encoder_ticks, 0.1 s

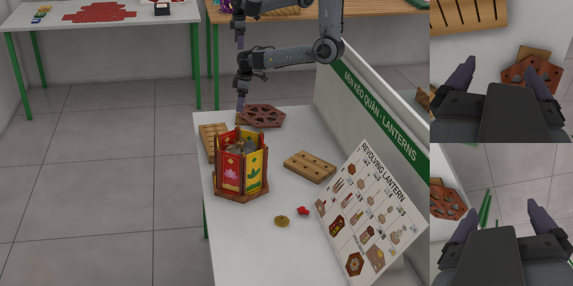R joints -23 17 -15 121 67 -100 -46, 260 -293 267, 0 0 -100, 0 -100 0, 94. L joints -7 18 -37 94 -14 -71 42, 314 113 140, 13 1 -99, -20 -98 -3, 94. Torso joints 745. Base. Camera 598 1887 1080, -8 -84 -54, -99 10 -2
1785,2240,1876,3423,2807,912,1529,94,1968,2251,1622,3116,1884,1237,2530,94,745,0,0,2048

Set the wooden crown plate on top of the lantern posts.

1785,2240,1877,3423,2807,913,1528,94,1985,2261,1512,3093,1941,1260,2533,94,745,0,0,2048
